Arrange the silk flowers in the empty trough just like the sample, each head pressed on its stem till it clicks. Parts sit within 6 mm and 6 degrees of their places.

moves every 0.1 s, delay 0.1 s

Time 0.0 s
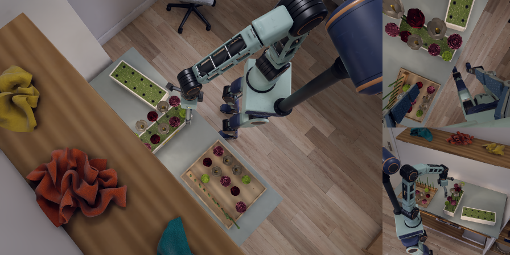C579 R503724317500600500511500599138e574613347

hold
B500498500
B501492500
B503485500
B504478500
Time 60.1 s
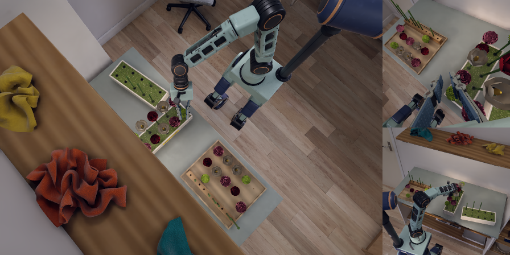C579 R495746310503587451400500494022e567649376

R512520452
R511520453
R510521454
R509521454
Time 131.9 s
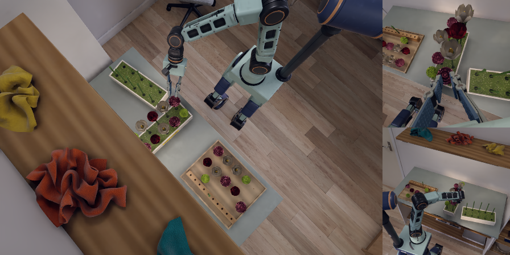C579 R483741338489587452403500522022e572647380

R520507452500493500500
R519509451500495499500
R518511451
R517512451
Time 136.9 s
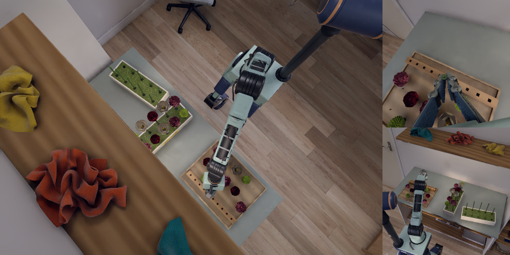C579 R526775215494587451401500513007e557674323

R477474537500505500500
R475471540500506500500
R475471540501506500500
R476470540501505499500
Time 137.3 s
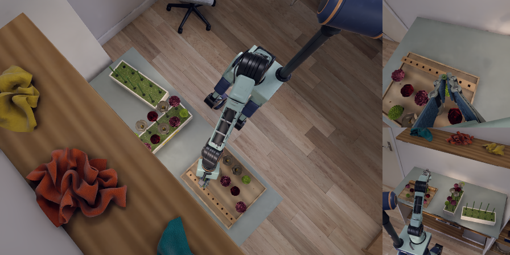C579 R518766228490586450402500519007e557664336

R476470539501505499500
R475469539501505500500
R475470538501505500500
R475469539501506500500
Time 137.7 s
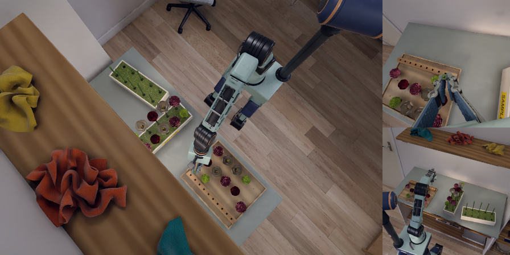C579 R506751248486586452404500528007e560657349

R475470538500506500500
R475470538500506500500
R475471538501506500500
R474471539501506500500
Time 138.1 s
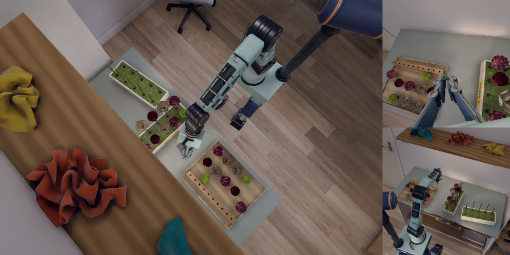C579 R495738265482587453407500536007e565652359

R474472539500506500500
R474474541500506500500
R474475541501506500500
R473477542501507500500
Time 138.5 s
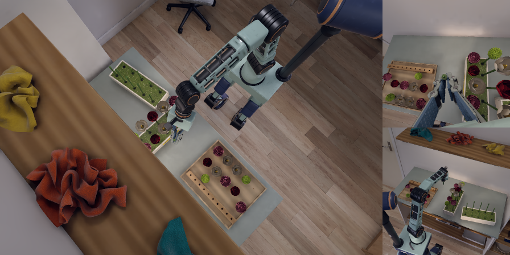C579 R486727280478587455410500544007e569650366

R472479543500507500500
R472482544500507500500
R472486544500507500500
R471490545500508500500
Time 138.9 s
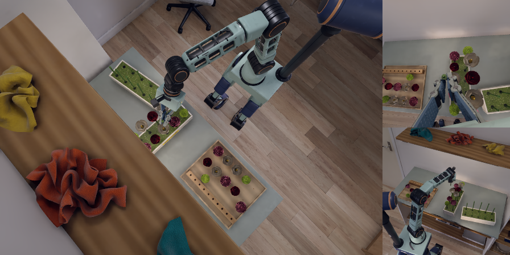C579 R474717299474587457415500552007e569649370

R470493546501508500500
R470498546501508500500
R470502546500508501500
R470505546500508501500
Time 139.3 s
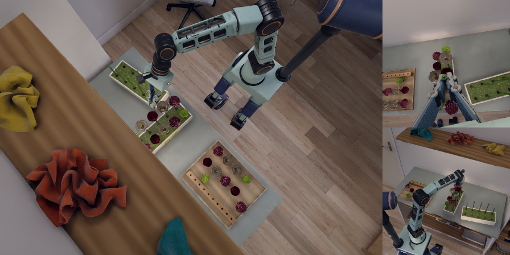C579 R460713322469587461422501563007e566650372

R471509545500507500500
R470513545501507500500
R470517544500508500500
R470519542500508501500
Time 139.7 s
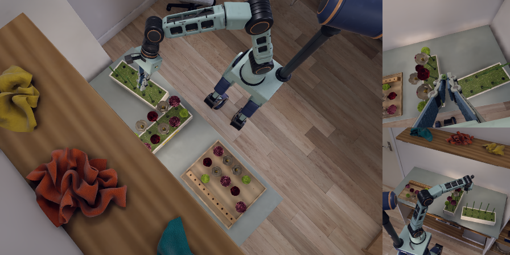C579 R449715340466587464429501570007e559652374

R471522542500507501500
R471523541501506500500
R472525540501506500500
R472527538500506501500
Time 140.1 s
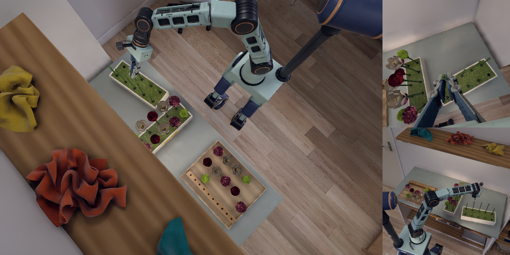C579 R436724359462587468437501577007e548657378

R472527538500507501500
R472529538500506501500
R472530536500506501500
R473532535500506500500
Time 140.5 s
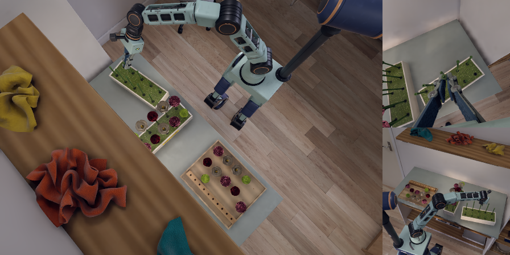C579 R424736376459587472444500583007e536664383

R473533533500506500500
R473536533500506501500
R475536530500506501500
R478537525501506501500
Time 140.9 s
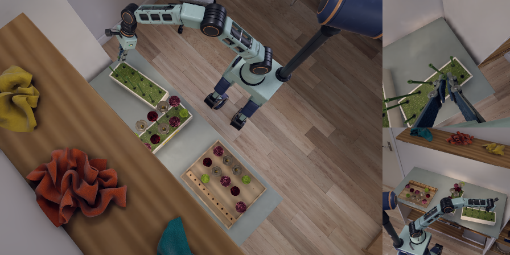C579 R411751391457587475451501587007e524676389

R482538520501506501500
R490530512500504501500
R496520505500503500500
R499511501
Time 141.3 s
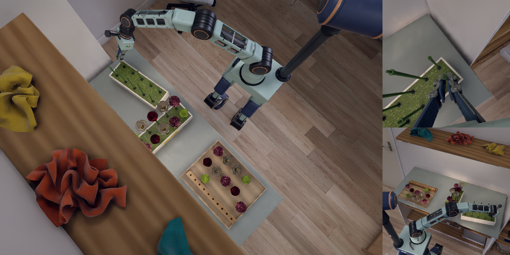C579 R403768402455587479459500591007e516687393

hold
hold
R500499500
hold
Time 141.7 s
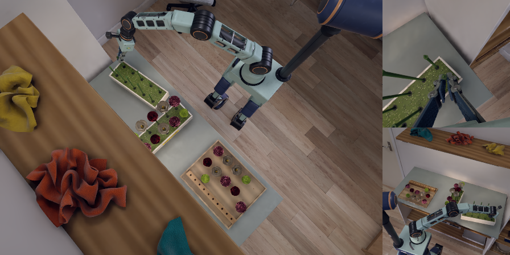C579 R402771402455587480460500592007e516688392

R500504500
R500507501
R500508501
R500507500
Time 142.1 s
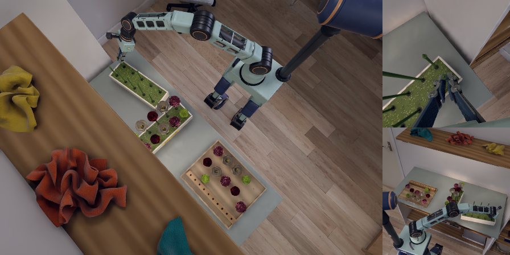C579 R402773403455587481460500592007e515689393

R500508500
R500510500
hold
R500502500
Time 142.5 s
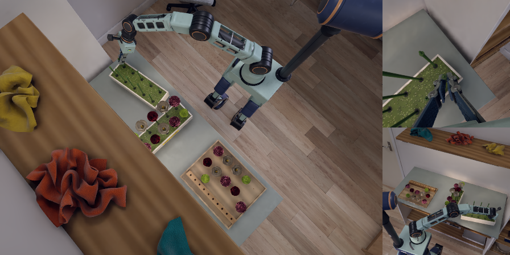C579 R402777402455587480460500592007e515690393

hold
hold
R500508500
R500516500
R500521500
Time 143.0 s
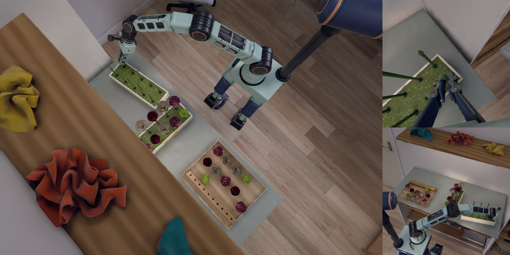C579 R402777403455587480460500592007e514690393

R500519501
R500513500
R500507500500500501515
R500503500
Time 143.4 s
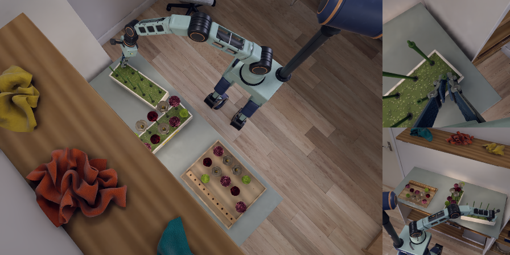C579 R402785402455587480460500592007e513693394

hold
hold
hold
hold
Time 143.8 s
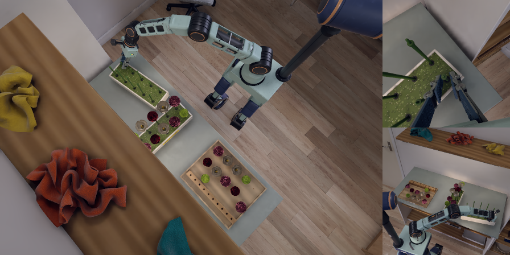C579 R402786402454587480460500592022e513693394

hold
hold
R506494503
R513487506
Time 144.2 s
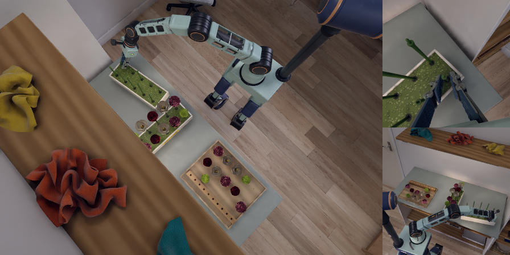C579 R402786402454587480460500592022e513693394

R521477507500499500500
R526473504500497499500e520470498
R530466497500496499500
R532463487501495499500
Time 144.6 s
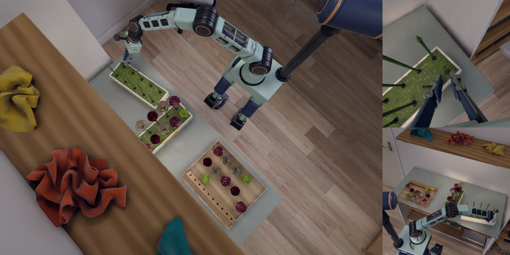C579 R411778405454587480459500591022e520683395

R531463478501495498500
R529465471500494498500
R527467467500494498500
R526468464500494498500
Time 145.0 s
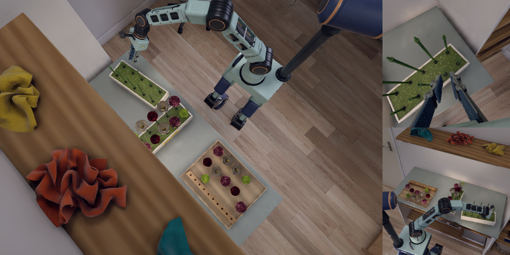C579 R424762396457587477452499588022e532668390

R525470462501494498500
R524472462501494499500
R524472460500494499500
R523473459500495498500
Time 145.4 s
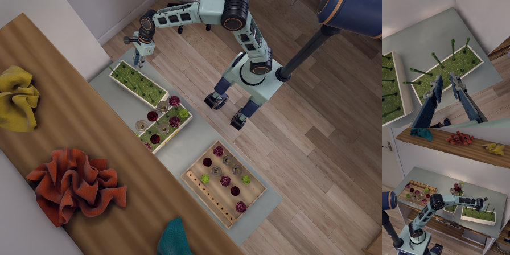C579 R433750383460588475446499584022e544659383

R522476459500495498500
R523477458500494499504
R523478458500494499500
R523480456501494499506
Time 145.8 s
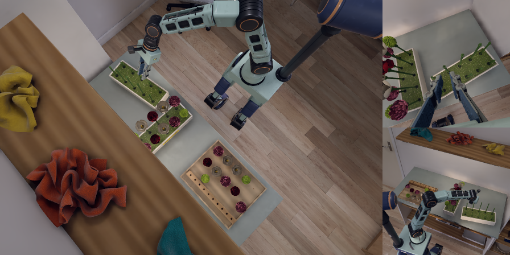C579 R445737362463589472439499579024e555653378

R523482455501494499500
R524484454500493499506
R525487454500493499500
R524490455500494499506
